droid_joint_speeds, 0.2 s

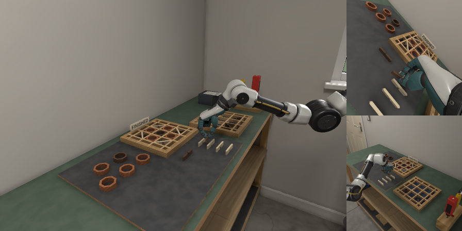R joints 37 12 74 7 -74 11, 625 -337 70, 1 5 -100, 97 -23 0, 1, tips 15 40 124, 21 57 124, 3 55 125, -10 40 66, -21 39 59. Torso joints 396. Base. Camera 769 443 469, 0 -93 -36, -100 1 -2

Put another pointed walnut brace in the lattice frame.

[-0.15, 0.42, 0.19, 0.74, -0.05, -0.43, 1.00, 0.000, 0.000, 0.000, 0.000, 0.000, 0.000, 0.000, 0.000, 0.000, 0.000, 0.000, 0.000, 0.000, 0.000, 0.000, 0.000, 0.000, 0.000, 0.00]
